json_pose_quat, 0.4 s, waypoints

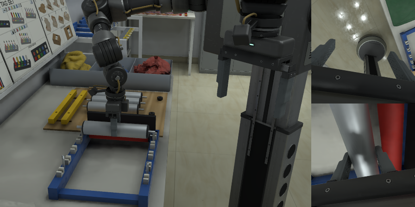R 424 -306 109, 0 0 -100, -74 -67 0, 49. L 564 287 452, 0 0 -100, 0 -100 0, 110. Base. Camera 1097 598 691, -64 -66 -39, -73 68 3
{"right": {"position": [0.424, -0.306, 0.109], "rotation": [0.001, 0.914, -0.406, -0.001], "gripper": 0.049}, "left": {"position": [0.564, 0.287, 0.452], "rotation": [0.000, -1.000, 0.000, 0.000], "gripper": 0.110}, "base": [0.000, 0.000, 0.000]}

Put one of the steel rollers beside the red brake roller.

{"right": {"position": [0.424, -0.306, 0.073], "rotation": [0.000, 0.916, -0.400, 0.000], "gripper": 0.040}}
